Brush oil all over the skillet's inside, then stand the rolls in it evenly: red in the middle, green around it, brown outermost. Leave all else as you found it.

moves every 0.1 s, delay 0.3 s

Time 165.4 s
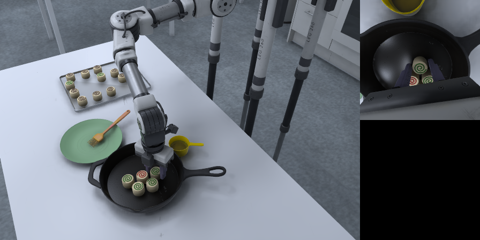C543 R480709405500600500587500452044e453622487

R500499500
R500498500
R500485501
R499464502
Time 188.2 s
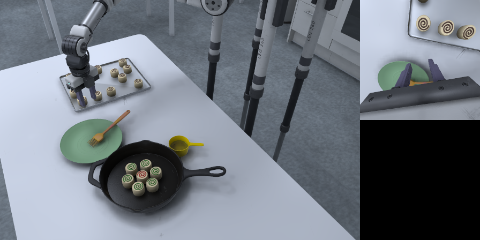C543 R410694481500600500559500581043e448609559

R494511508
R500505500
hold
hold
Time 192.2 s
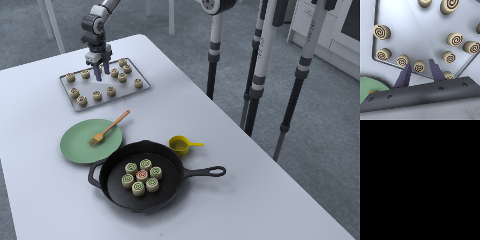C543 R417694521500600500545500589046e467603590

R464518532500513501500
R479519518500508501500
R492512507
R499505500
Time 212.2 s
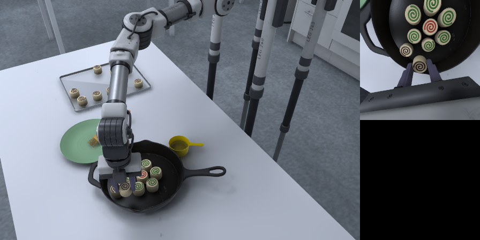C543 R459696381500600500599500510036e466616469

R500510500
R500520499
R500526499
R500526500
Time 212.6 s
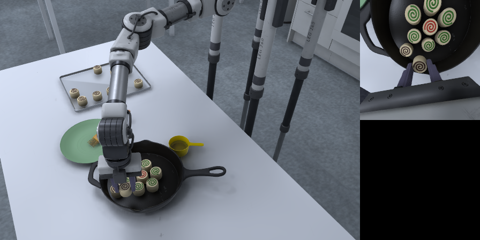C543 R459696381500600500599500510036e466616469

R500520501
R499513500
R500506499
R500503500
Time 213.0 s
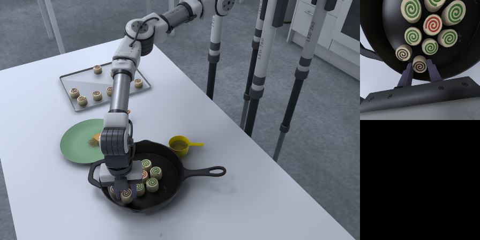C543 R459705381500600500599500510036e467621468

hold
hold
hold
R500500500501500500508
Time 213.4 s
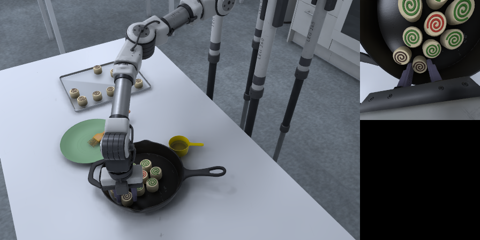C543 R459709381500600500599500510036e468623467

hold
R500500500500500500500
hold
R500500500
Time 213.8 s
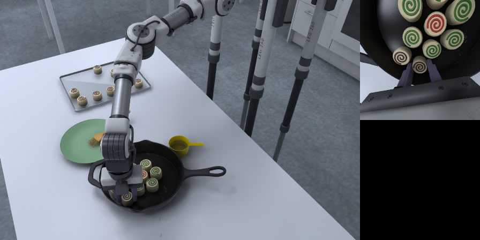C543 R459709381500600500599500510036e468623467

hold
hold
hold
hold
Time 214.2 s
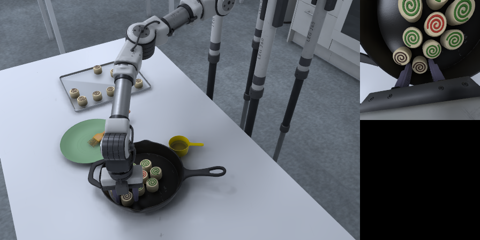C543 R459709381500600500599500510044e468623467

hold
R500499500
R500498500
R500485500
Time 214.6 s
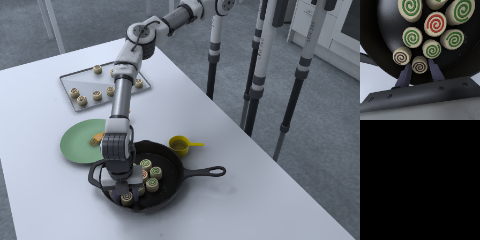C543 R459709381500600500599500510044e468623467

R499464502
R492456513500499500500
R481467534500497500500
R472485551500496500500
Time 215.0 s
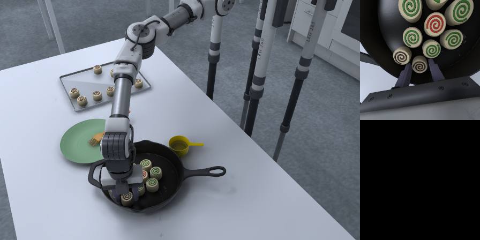C543 R459707381500600500599500510044e468622467

R467495559500495500500
R467499560501495500500
R467501561501495500500
R467501561500496499500
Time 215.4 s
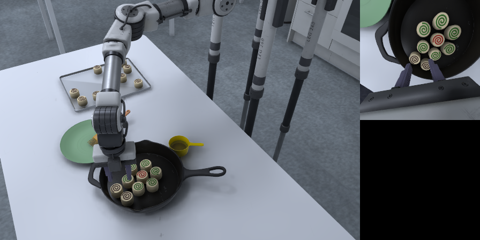C543 R453694392499600500599501513044e457612480

R466501561500496499500
R466500560501495500500
R467500560501495500500
R467500560500496500500
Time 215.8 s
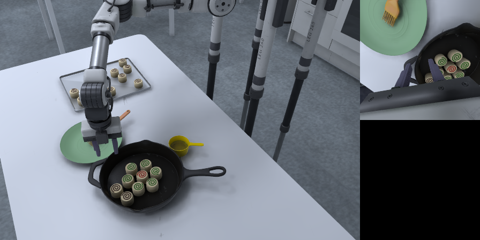C543 R439694416500600499598501520044e447608503

R467500560500496500500
R467500560500495500500
R467501560501495500500
R466501561501495500500
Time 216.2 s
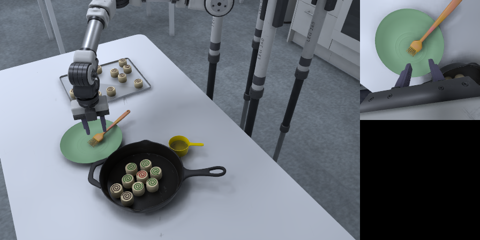C543 R426694441500600500597500526044e443606526

R466500561500496500500
R466500561500496500500
R467500560500495500500
R468500560500495500500
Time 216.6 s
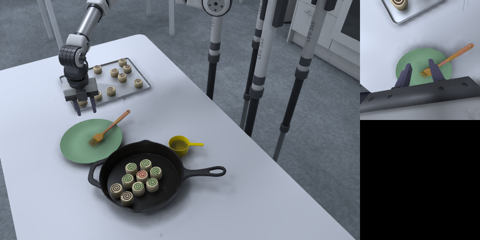C543 R413694465500600500594500533044e445605545

R467500560500496500500
R469505556500496500500
R473515548501496500500
R482519533
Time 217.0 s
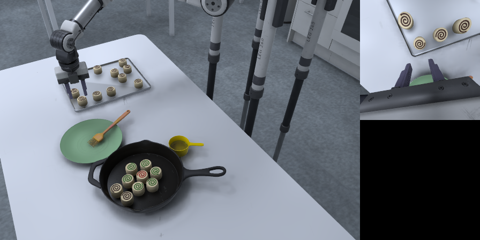C543 R399694490500600500592500539044e449605560

R491515515500499501500
R498507503
hold
R500501500
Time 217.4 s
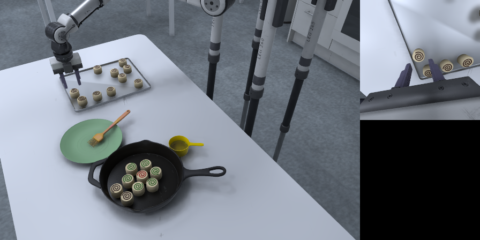C543 R388698509501600500590499543044e451609567

hold
hold
R500510499
R500519499
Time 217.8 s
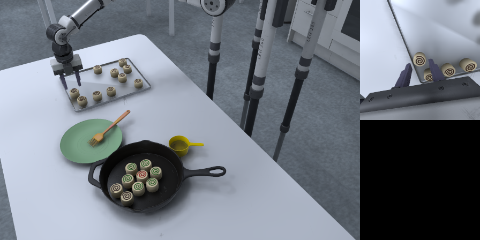C543 R388700510500600500590500544044e452611567

R500522500
R500517500
R500509500
hold
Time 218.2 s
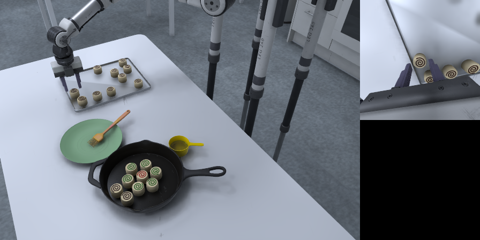C543 R388704510500600500590500544044e451613567

hold
R500500500500500500492
hold
hold
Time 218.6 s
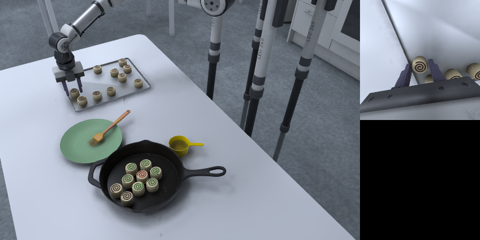C543 R388709510500600500590500544044e451615566

hold
hold
hold
hold
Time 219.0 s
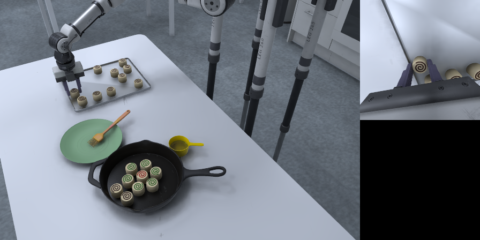C543 R388709510500600500590500544037e451615566

hold
hold
hold
hold
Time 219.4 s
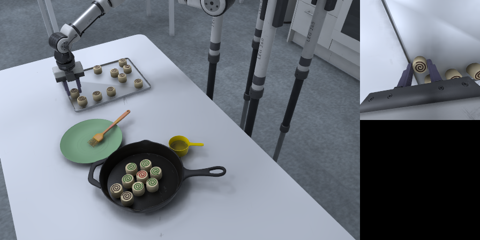C543 R388709510500600500590500544036e451615566

R500498500
R500496500
R500489500
R501481499
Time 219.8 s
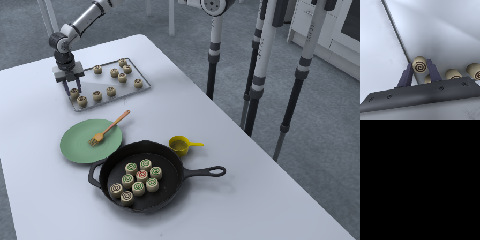C543 R388709510500600500590500544036e451615566

R504463493
R510451483501499500500
R521461466501498500500
R532482450500498499500
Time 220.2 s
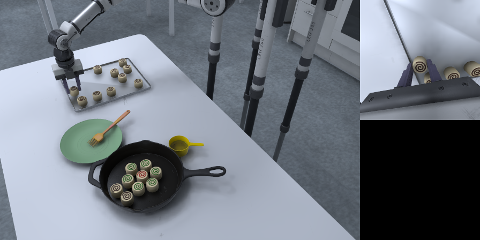C543 R388705510500600500590500544036e451613567

R537497441500498499500
R537500440500498499500
R538500440500497500500
R538500440
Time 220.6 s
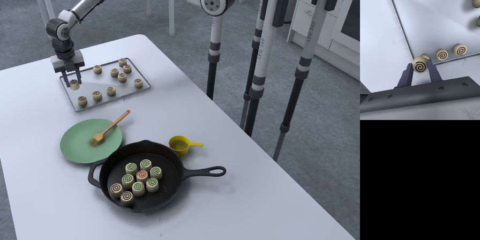C543 R396690498500600500589500545036e451604564

R538499440500498500500
R537499441500498499500
R537499441500497500500
R537500441500497500500
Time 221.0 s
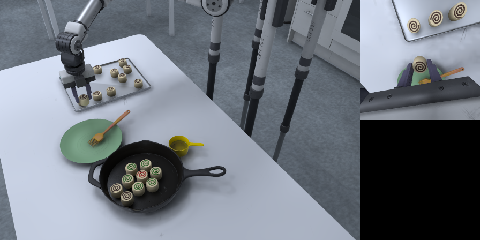C543 R411690473500600500588500548036e447602552

R538500440
R538500440499498500500
R538499440499498500500
R537499441500497500500
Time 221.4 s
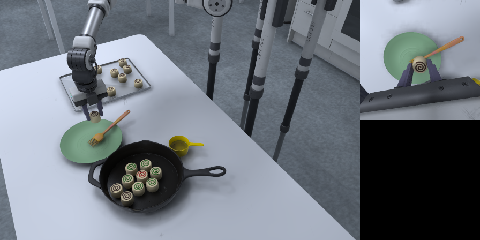C543 R426690449500600501586500551036e444603534

R537499440
R538499440499498500500
R538499441499498500500
R538499441500497500500
